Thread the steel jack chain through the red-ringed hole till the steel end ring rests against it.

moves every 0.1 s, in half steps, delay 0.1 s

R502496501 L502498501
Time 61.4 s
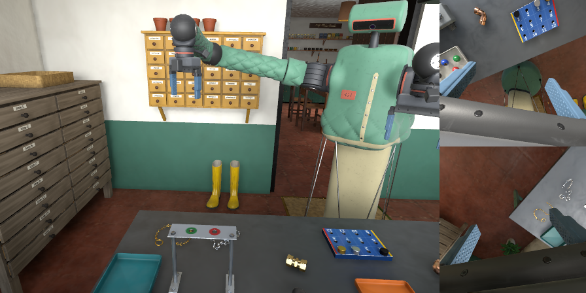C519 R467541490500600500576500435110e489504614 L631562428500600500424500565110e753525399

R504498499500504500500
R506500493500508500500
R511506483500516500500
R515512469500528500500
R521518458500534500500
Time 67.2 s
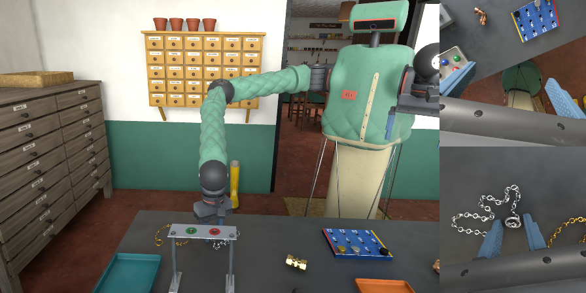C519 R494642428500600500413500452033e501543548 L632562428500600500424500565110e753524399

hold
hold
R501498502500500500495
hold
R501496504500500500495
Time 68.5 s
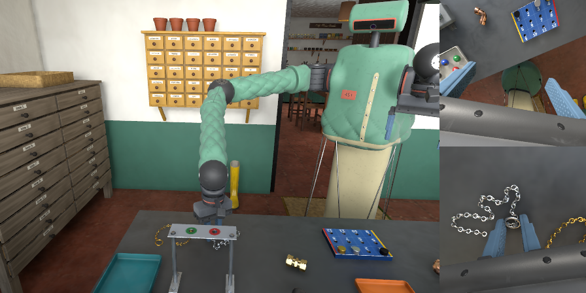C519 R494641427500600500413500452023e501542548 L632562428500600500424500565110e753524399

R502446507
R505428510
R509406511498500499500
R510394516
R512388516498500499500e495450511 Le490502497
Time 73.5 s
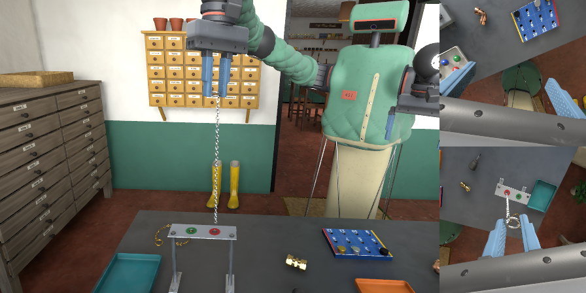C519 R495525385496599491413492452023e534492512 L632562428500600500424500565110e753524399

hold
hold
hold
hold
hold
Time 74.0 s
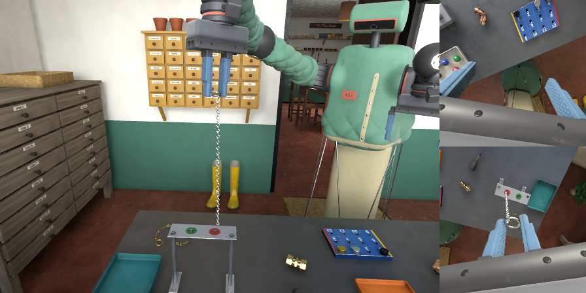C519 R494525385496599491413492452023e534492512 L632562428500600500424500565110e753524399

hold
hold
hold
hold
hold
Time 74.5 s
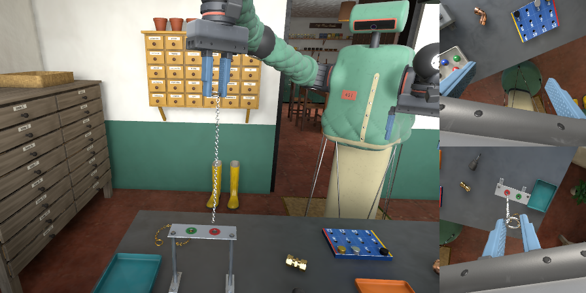C519 R494525385496599491413492452023e534492512 L632562428500600500424500565110e753524399

hold
hold
hold
hold
hold
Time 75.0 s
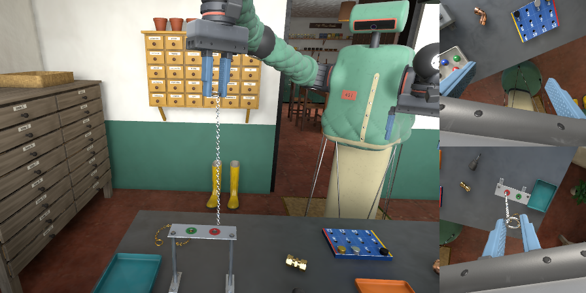C519 R494525385496599491413492452023e534492512 L632562428500600500424500565110e753524399

hold
hold
hold
hold
hold
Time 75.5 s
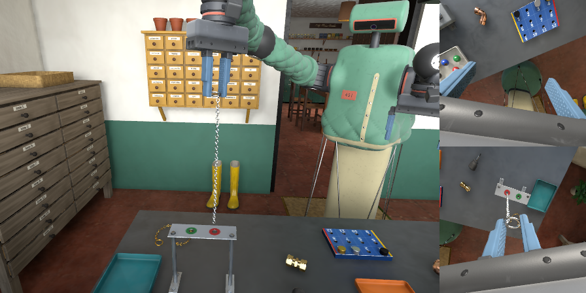C519 R494525385496599491413492452023e534492512 L632562428500600500424500565110e753524399

hold
hold
hold
hold
hold
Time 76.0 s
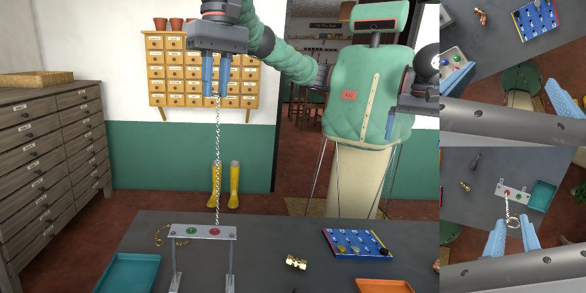C519 R494525385496599491413492452023e534492512 L632562428500600500424500565110e753524399

hold
hold
hold
hold
hold
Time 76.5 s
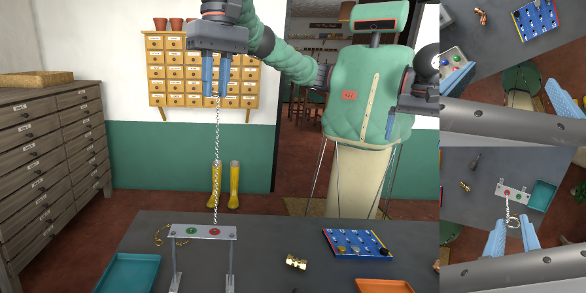C519 R494525385496599491413492452023e534492512 L632562428500600500424500565110e753524399

hold
hold
hold
R500500506
R500500508
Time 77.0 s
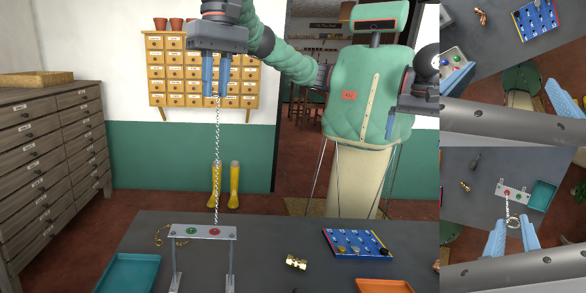C519 R494525385496599491413492452023e534493511 L632562428500600500424500565110e753524399

R500502508
R500502508
R500502508
R498502508
hold
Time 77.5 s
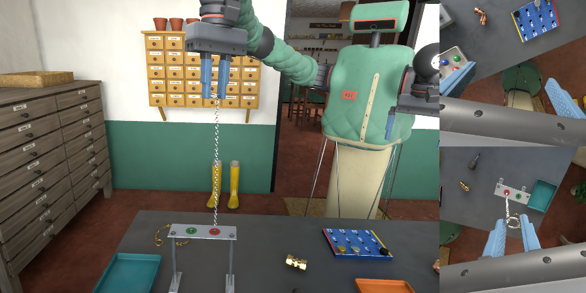C519 R494526386496599491413492452023e533493512 L632562428500600500424500565110e753524399

R500502506
R500502506
R500504508
R500502508
R500502508
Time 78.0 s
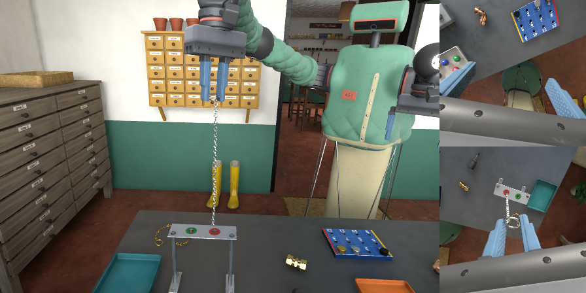C519 R493527386496599491413492452023e532494512 L632562428500600500424500565110e753524399

R500504506
R500508506
R503512505
R502518507
R500526506
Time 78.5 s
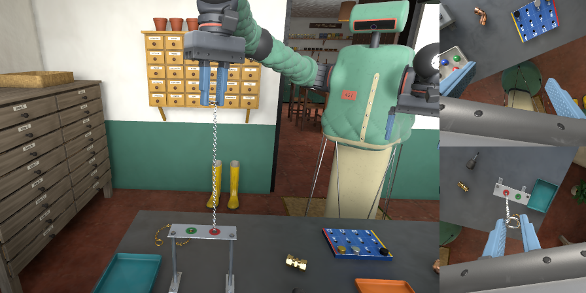C519 R493530386496599491413492452023e531495513 L632562428500600500424500565110e753524399

R500540506
R503558505500500500500
R503580505502500499500
R501594504505500497500
R501606502505500497500
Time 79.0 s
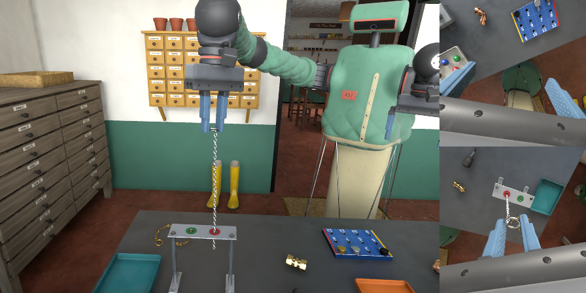C519 R493549386496600493413493451023e527504514 L632562428500600500424500565110e753524399

R501608504504500499500
R500610506504500499500
R500610506503500497500
R502610507503500497500
R502610507504500499500
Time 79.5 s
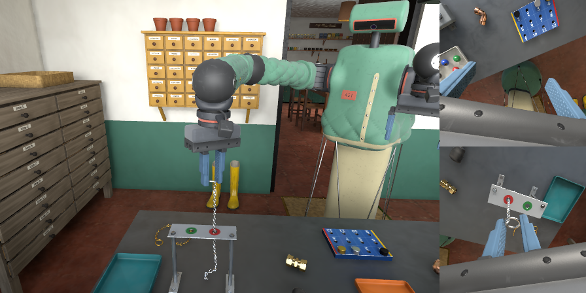C519 R493579386499600497413497451023e526519512 L632562428500600500424500565110e753524399

R501600504504500499500
R501592504502500499500
R503570505
R502552507500500500500
R502530507
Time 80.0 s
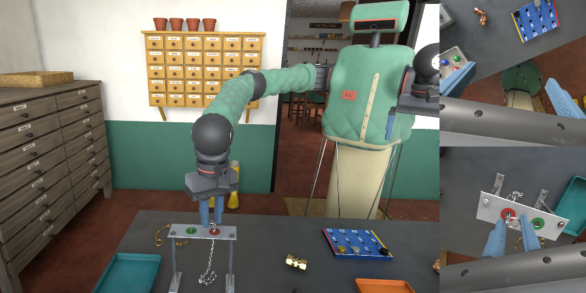C519 R493601386499600500413499451023e528531509 L632562428500600500424500565110e753524399

R502518507
R500508506
R501502504
hold
hold
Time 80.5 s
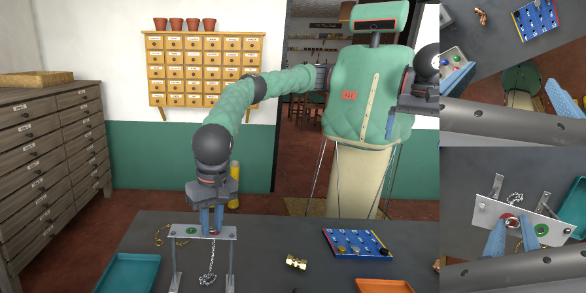C519 R493605386499600500413499451023e529533509 L632562428500600500424500565110e753524399

hold
hold
hold
hold
hold
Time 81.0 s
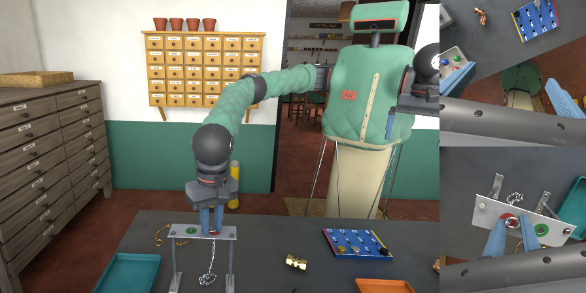C519 R493604386499600500413499451023e529533509 L632562428500600500424500565110e753524399

hold
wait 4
R502496507500500500510
R502496507500500500508
hold
R501496504
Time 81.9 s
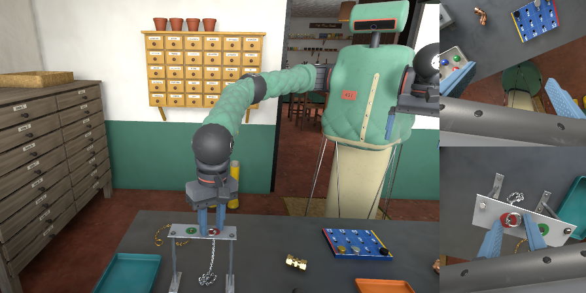C519 R493604386499600500413499451033e529533509 L632562428500600500424500565110e753524399

R501492504
R501486504
R500474506e537500467
R502462507 Le492510498
R503444509500500500524e526486474 Le490516497
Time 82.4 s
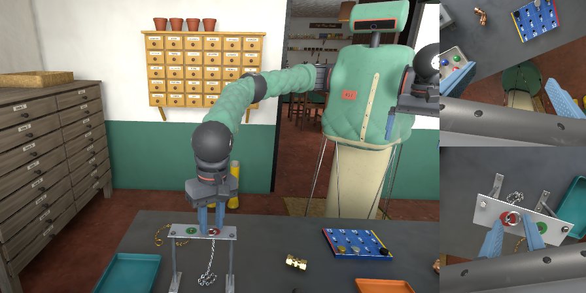C519 R493601386499600500413500451031e528530509 L632561428500600500424500565110e753523399

R507436512
R509414517498500499535
R517422532
R519426541500500500500
R523436540 L499496504
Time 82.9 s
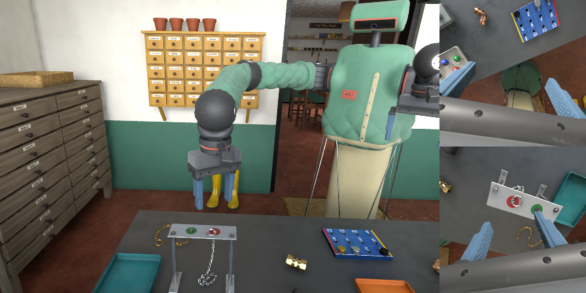C519 R496583390499600499413499451066e521518518 L632562428500600500424500565110e753524399

R519454535
R513470525
R507484517
hold
hold
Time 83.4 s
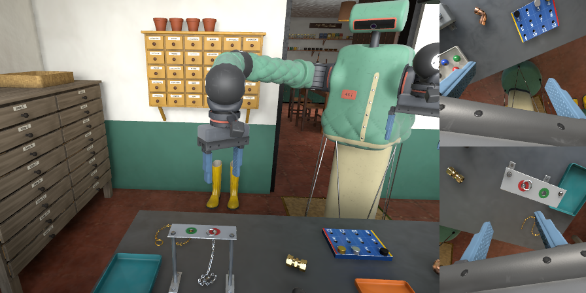C519 R500574396499600500413499451066e516513524 L632562428500600500424500565110e753525399

hold
L501496504
hold
hold
hold
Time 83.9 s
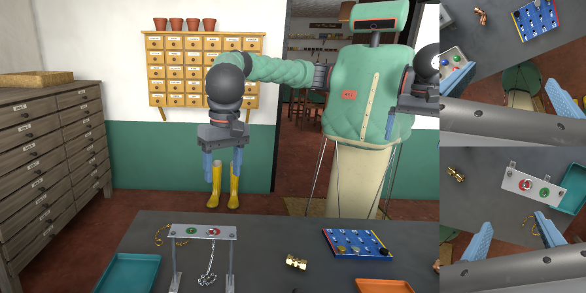C519 R500574397499600500413499451066e516513524 L632562428500600500424500565110e753524399

hold
hold
hold
hold
hold
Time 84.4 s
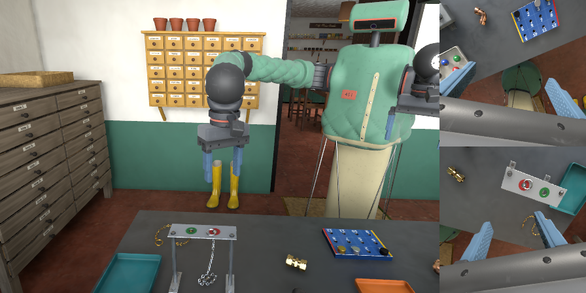C519 R500574397499600500413499451066e516513524 L632562428500600500424500565110e753524399

done
